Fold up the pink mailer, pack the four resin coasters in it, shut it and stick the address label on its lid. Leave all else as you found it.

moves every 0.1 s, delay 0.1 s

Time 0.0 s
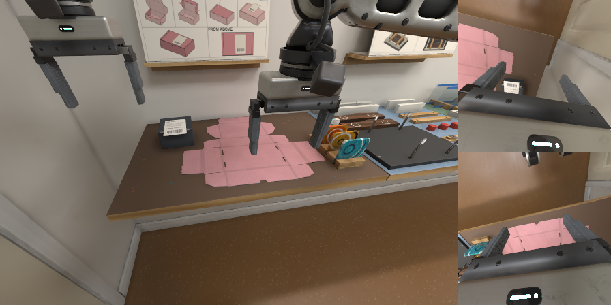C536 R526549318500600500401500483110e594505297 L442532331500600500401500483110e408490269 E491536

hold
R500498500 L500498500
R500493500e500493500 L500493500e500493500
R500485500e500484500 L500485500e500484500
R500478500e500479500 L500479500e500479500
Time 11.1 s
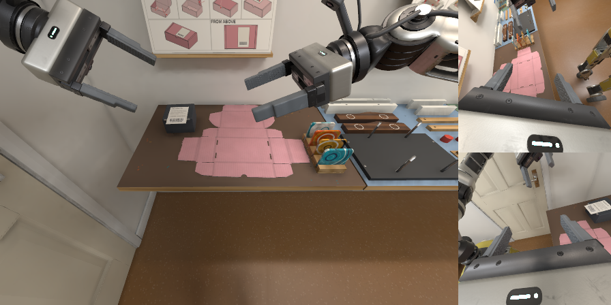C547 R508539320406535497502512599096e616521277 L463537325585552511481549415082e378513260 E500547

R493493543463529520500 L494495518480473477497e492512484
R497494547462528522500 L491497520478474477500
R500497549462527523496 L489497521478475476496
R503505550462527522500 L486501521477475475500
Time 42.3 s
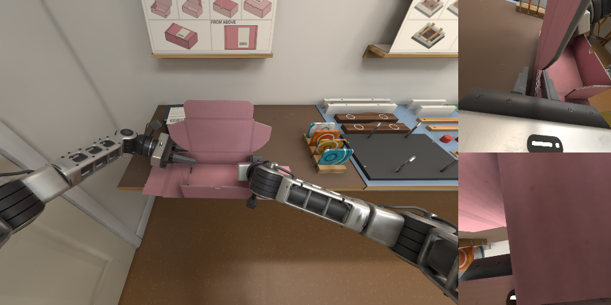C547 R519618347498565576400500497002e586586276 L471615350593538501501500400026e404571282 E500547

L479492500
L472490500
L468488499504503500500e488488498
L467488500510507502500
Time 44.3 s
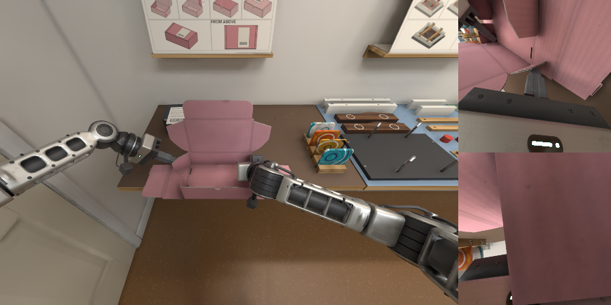C547 R519618347497565576400500496002e587586276 L456615344572567517431570515000e388564270 E500547

L524500487518498506500
L524499493516499508500
L524499499513500509500e505501507
L523499504512501510500e510506512
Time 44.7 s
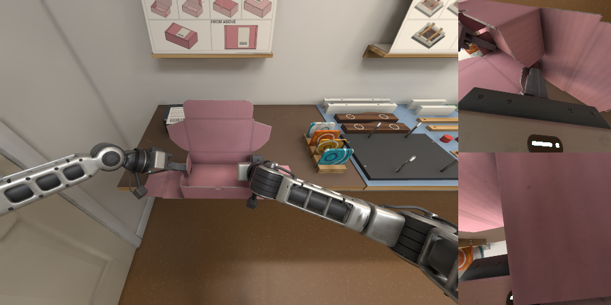C547 R519618347497565576400499497002e587586276 L465615338564567538423556530000e384563264 E500547

L521500509511501510500e513511513
L517501512510500510500
L513500513509500508500
L508500511507500507500
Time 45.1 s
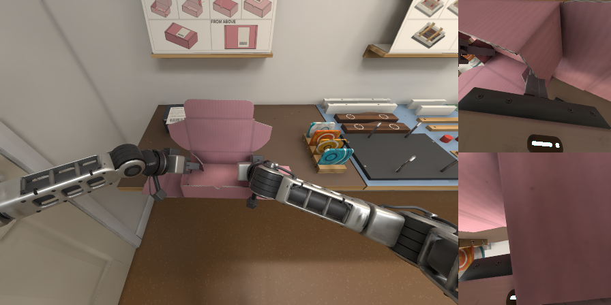C547 R519618347498565576400500497002e586586276 L474614341554569549416539538000e389567269 E500547

L504500507504500505500
L502500504502500502500
L499495498
L496485492
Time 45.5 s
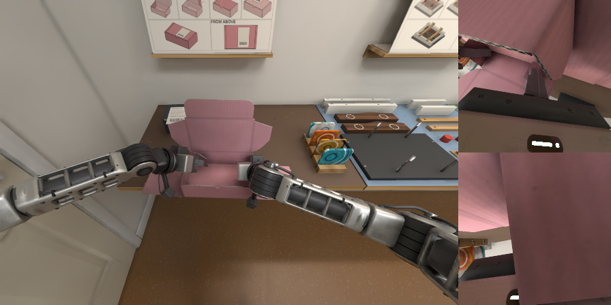C547 R519618347498565576400500498002e586586276 L477614344549569553414530541000e392569271 E500547

L493474488
L490465488
R500505502 L480468489501496501500
R500505506 L467478489503490504500
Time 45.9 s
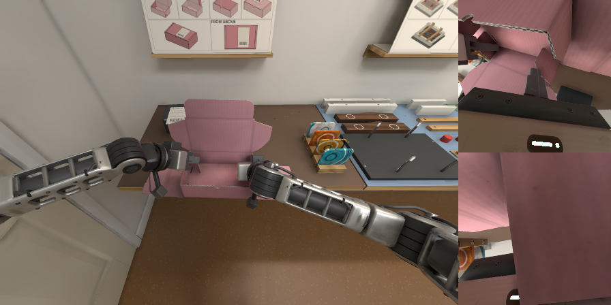C547 R519618347498565576400500497002e586586276 L474604340549568554414530541000e387564269 E500547

R500505511 L460489487508485505500
R500505515 L460495485516485504500
R501505516 L463499483520487504500
R501504516502501502500 L468503483521489504500
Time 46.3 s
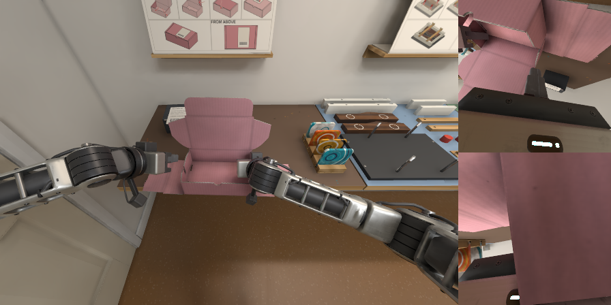C547 R519618350498566575400500497002e585585278 L458597334534563570406520528000e379559257 E500547

R502504515502501504500 L472505483521491503500e493501462
R502504513502500505500 L474507483521492503500e497507461
R502504512502500506500 L476514486521492503500e504518463
R502504511502500507500 L479523489521492503500e512529466
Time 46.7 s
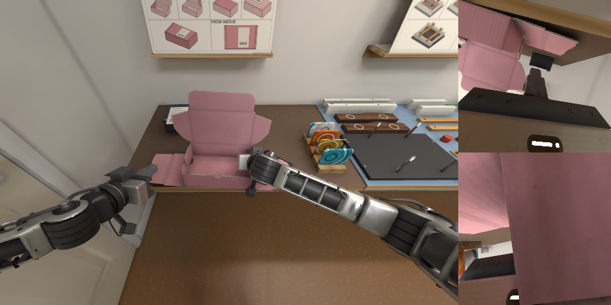C547 R519618355495566575400495498002e585585279 L446599326520540590402508518000e376559240 E500547

R502504510503500508500 L481529492520492503500e517533472
R501504506503500508500 L487532496514494502500
R501504503502500507500 L494533503508497501500
L499525513
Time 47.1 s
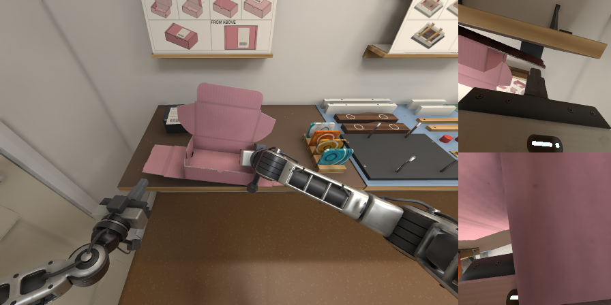C547 R519619358488564576401485498002e586584278 L438610322509515598400501509000e382571228 E500547

R501504502 L502514523
L503506532
L504502538
L504500537
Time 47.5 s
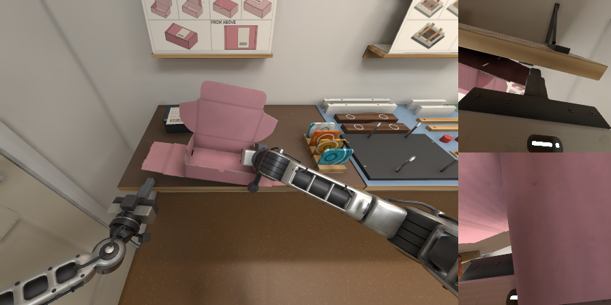C547 R519619358486564575402482498002e587584278 L438618331508512599400500508000e388580231 E500547

L503499531
L501500522
L500500514
L500500507
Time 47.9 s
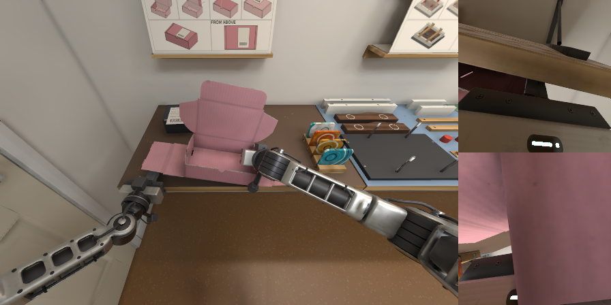C547 R519619358486564575402482498002e587584278 L439618344508512599400500508000e392585238 E500547

hold
L500501500
hold
hold
hold
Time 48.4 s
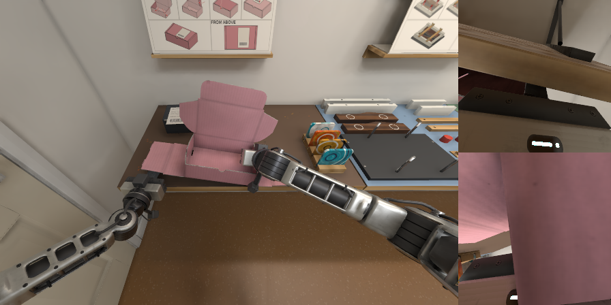C547 R519619358486564575402481498002e587584278 L439618346508512599400500508000e393585239 E500547

L500501501
hold
L500501501
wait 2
R500504502502500496500 L499500502500501500500
R500505502502500491500 L499499502500502500500
R500505502502501489500e491499507 L500489502498505501500
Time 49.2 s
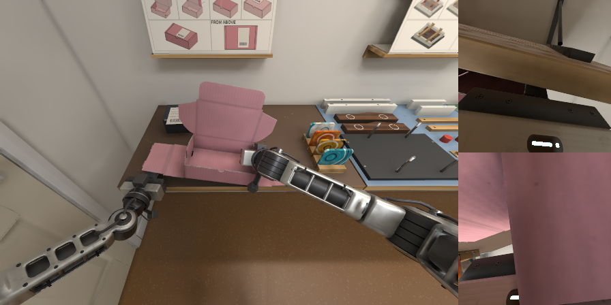C547 R519619358488565575401486497002e587584278 L439618346509512599400500509000e392585239 E500547

R500505502502501490500 L503478501496508501500e480477508
R500505502502500492500 L510469502493509501500e476469514
R500505502502500493500 L518465502490509502500e479467521
L526466503487505503500e487471529
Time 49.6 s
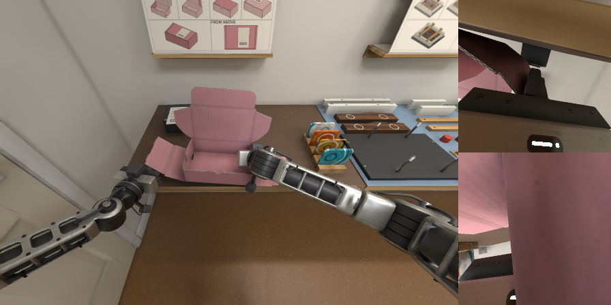C547 R519618358496566575400496497003e584583281 L442608346519520596402500520000e386576242 E500547

L531472504485502503500
L537480504484499503500
L542487504484497503510
L540495504485496503500
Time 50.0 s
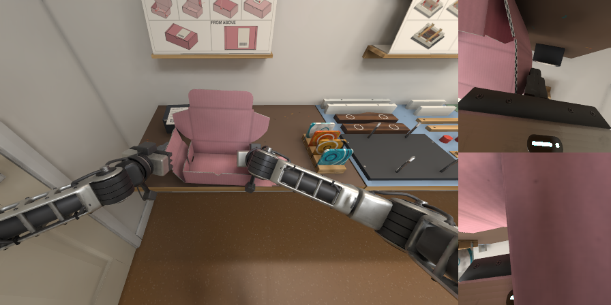C547 R519619359497566575400499498002e583583282 L455596348519540590402500521000e384569256 E500547

L532503505485496503526
L522510505486495502500
R500505501 L516513504487494501525
L508519503488493501500
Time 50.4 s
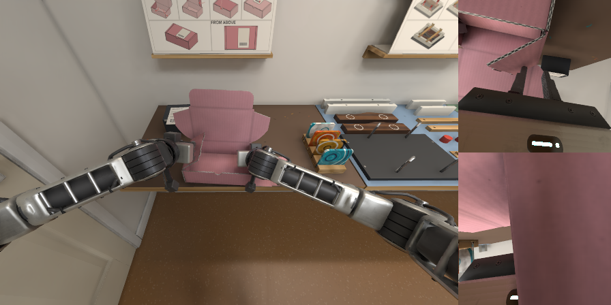C547 R519619359498566575400499498002e583583282 L467598350511559580401500514045e396574271 E500547

L501524502488493501506e514504511
L497524503489493501500e510502509
L497520503490494501500
L499521502492496500500
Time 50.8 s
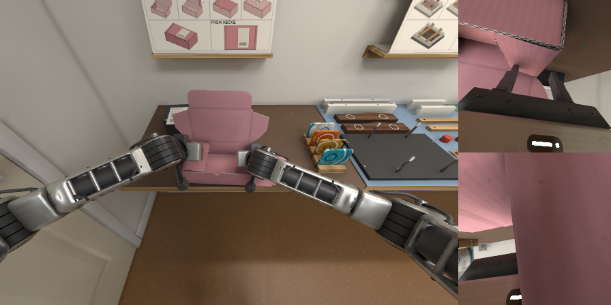C547 R519619359498566575400500498002e583583282 L468607350502572569400500504062e404576278 E500547

L501524502494499500490
L501524501496500500500
L499519501498500501483
L498512500
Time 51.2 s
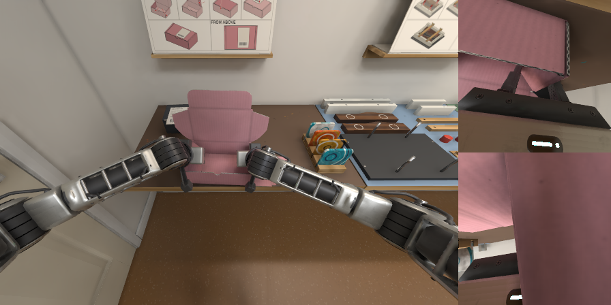C547 R519619359498566575400500497002e583583282 L469616351502576564400500502035e406579277 E500547

L496504500500500500465
L495500501
L495499501
L495498501
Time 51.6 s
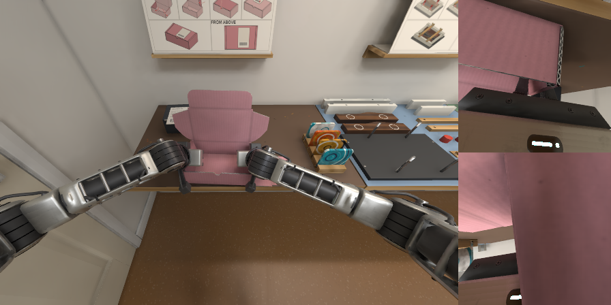C547 R519619359498566575400500497002e583583282 L467616351503576565400502503018e405579276 E500547

L497498501
hold
hold
L499499501
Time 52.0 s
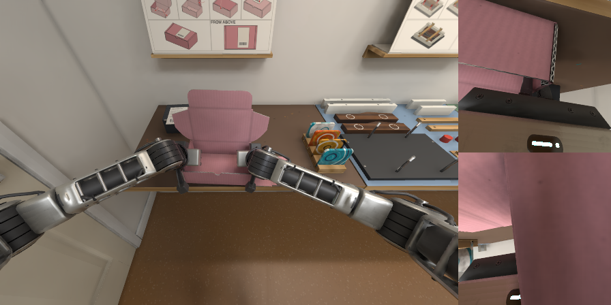C547 R519618359497566575400499497002e583583282 L466615351502576565400500503009e404578276 E500547

hold
L499500501499499500508
L499504501
L499509501
L499515501
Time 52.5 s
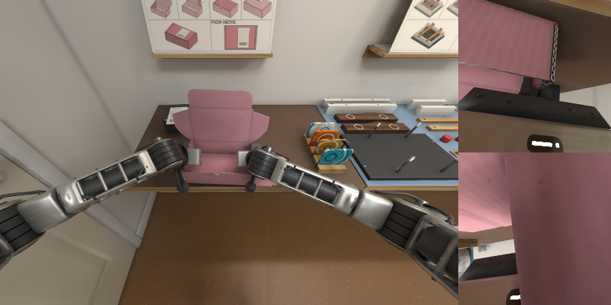C547 R519619359498566575400499497002e583583282 L466616351502577564400500503009e404578276 E500547

L499520500
L499520500500499500508
L499518499
L499517500500500501500
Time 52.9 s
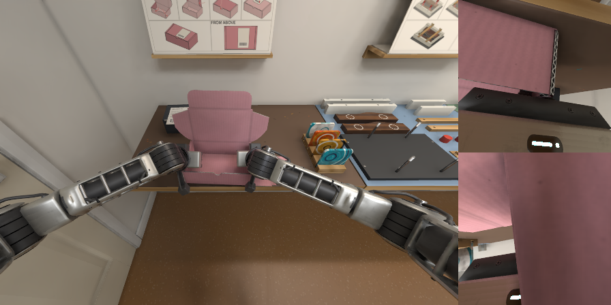C547 R519619359498566575400500497002e582583282 L466619351502576564400501503010e405579276 E500547

hold
hold
hold
R500505501502500500528 L499508500501501500492
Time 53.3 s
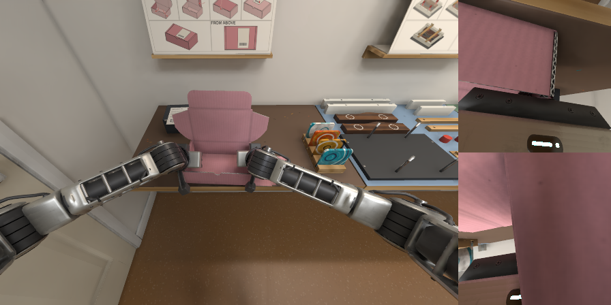C547 R519619359498565576400500497002e582583282 L466619351502577564400500503010e405579276 E500547

R500502500 L500503500
R500489497 L500501500
R499472493
R499457493
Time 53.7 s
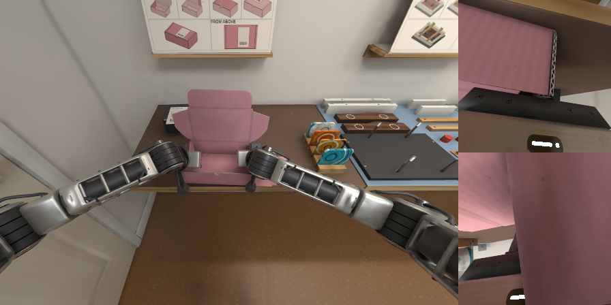C547 R519617358498565576400500497030e583583281 L466619351503577563400500504009e405579275 E500547

R503456491
R519467486503500500500e523489496
R535481480508500500492e540491480 L501502499501499500500
R541492469514499500500 L501502498501498500500
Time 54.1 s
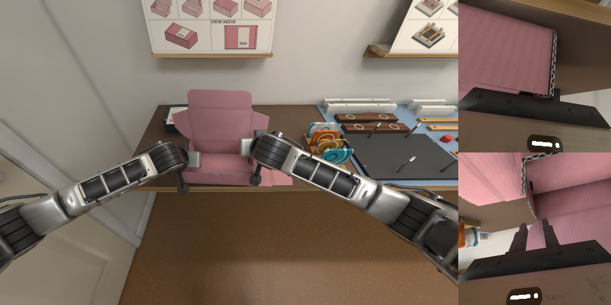C547 R522600354498563578400500497030e588579282 L466619351502577564400500504009e405579275 E500547

R537497460519498501500 L501502497
R531502454522498501492 L501502496500498497500e498499498
R526508452523498501500 L500502496500497494500
R522520456523498501494 L500501497501498491500
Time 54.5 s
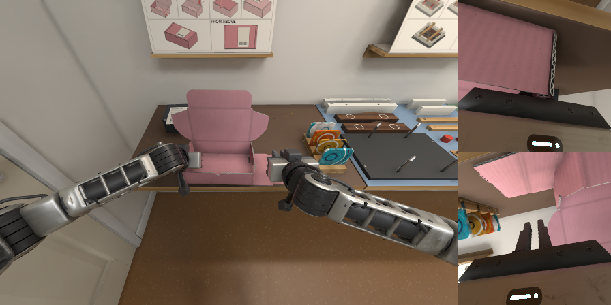C547 R538598338496542591400500495014e608577263 L466619350502577564400502501009e405579275 E500547

R518531464521498501500e512500461 L500501497501499490500
R511538478514498500497e501505479 L500502498500499490500
R505538494507498500500 L500502499500499492500
R502528509 L500501500500500495500
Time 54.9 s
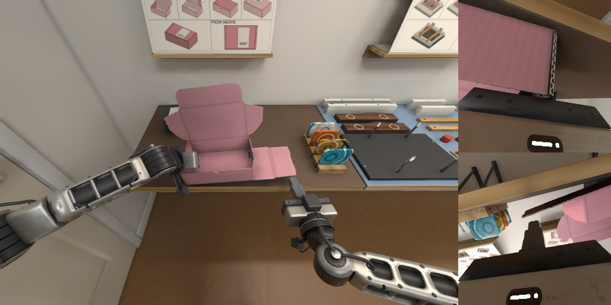C547 R546609323492514599400500492000e614577246 L466619349510576564401515498009e401579272 E500547

R501517520
R500507531 L500501500
R499502538
R499500537
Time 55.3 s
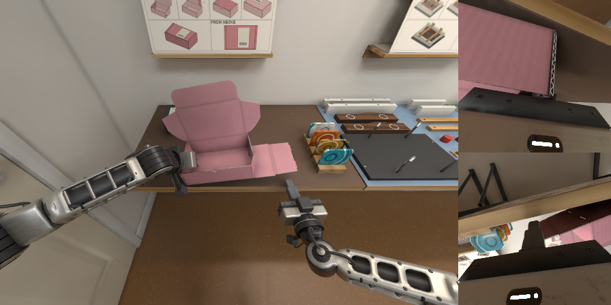C547 R546618331491512599400500491000e610581249 L466619349513576564402519498009e400579271 E500547

R499500531500500500500e492502517
R500499523
R501500515
R500500507
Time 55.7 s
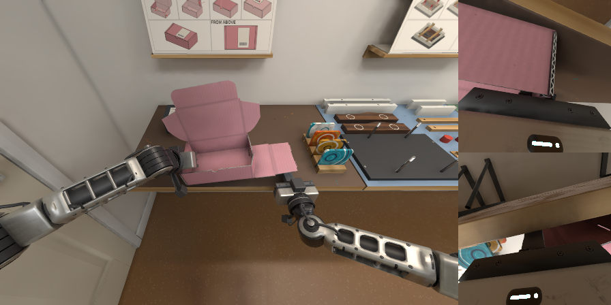C547 R546618344492512599400500491000e607582255 L466619349513576564402519498009e400579270 E500547

hold
hold
hold
hold
R500500499 L500501500501500504500
